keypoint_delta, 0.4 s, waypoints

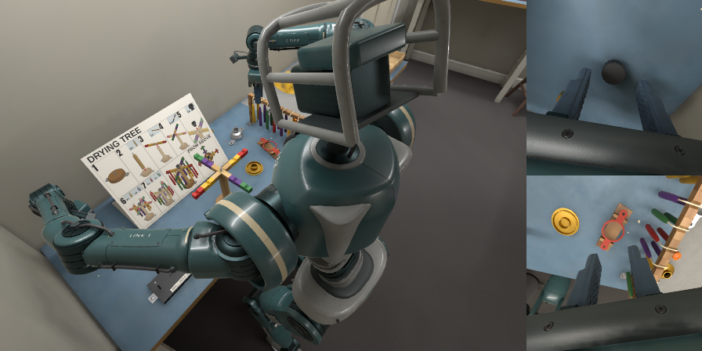R -33 602 882, -1 100 0, 16 0 99, 32. L -580 797 436, 0 100 1, -40 1 -91, 52. Base. Camera 851, -2 76 65, 100 3 0

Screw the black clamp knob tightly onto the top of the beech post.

R500500500 L502534500 B500500500
